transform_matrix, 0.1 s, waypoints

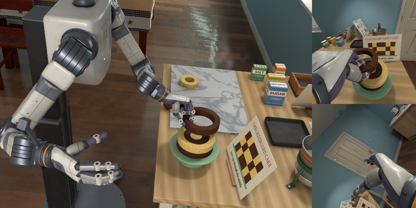R 255 -560 1276, 89 42 17, 43 -90 2, 96, tips 15 -12 123, 21 106 124, 4 106 125, -13 107 122, -28 104 102. L 471 -93 1020, 41 -38 -83, -85 -49 -20, 9, tips 16 -30 124, 16 -63 125, 7 -45 63, -10 -43 56, -22 -41 51. Base. Camera 383 -1148 1874, -3 80 -60, 99 10 8
right matrix: -0.165 0.428 0.889 0.255 -0.058 -0.904 0.424 -0.560 0.985 0.018 0.174 1.276; gripper: 0.096; thumb: 0.015 -0.012 0.123; index: 0.021 0.106 0.124; middle: 0.004 0.106 0.125; ring: -0.013 0.107 0.122; little: -0.028 0.104 0.102
left matrix: 0.326 -0.849 0.415 0.471 -0.786 -0.487 -0.380 -0.093 0.525 -0.202 -0.826 1.020; gripper: 0.009; thumb: 0.016 -0.030 0.124; index: 0.016 -0.063 0.125; middle: 0.007 -0.045 0.063; ring: -0.010 -0.043 0.056; little: -0.022 -0.041 0.051
base: 0.000 0.000 0.000

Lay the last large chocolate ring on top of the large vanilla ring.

right matrix: -0.165 0.428 0.888 0.255 -0.058 -0.903 0.425 -0.560 0.985 0.018 0.174 1.276
left matrix: 0.298 -0.866 0.401 0.460 -0.797 -0.457 -0.395 -0.126 0.525 -0.202 -0.826 1.012; gripper: 0.000; thumb: 0.015 -0.043 0.121; index: 0.017 -0.050 0.121; ring: -0.010 -0.042 0.056; little: -0.021 -0.041 0.051
base: 0.000 0.000 0.001
